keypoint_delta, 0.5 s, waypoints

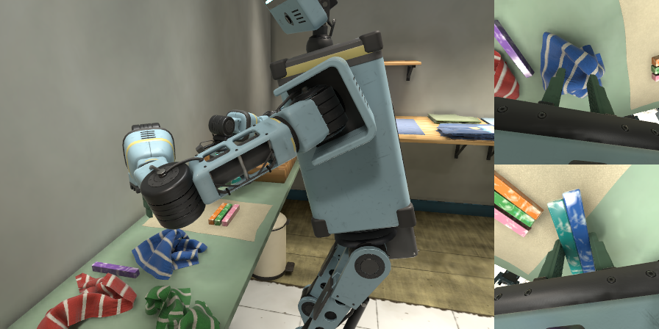R -99 472 1208, -1 100 -1, -61 0 79, 37. L -262 424 877, 1 100 0, 78 -1 62, 34. Base. Camera 548, -1 32 95, 100 3 0

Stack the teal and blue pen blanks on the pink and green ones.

R527501417486501537516500463 L419508409476501517522501483 B500500500
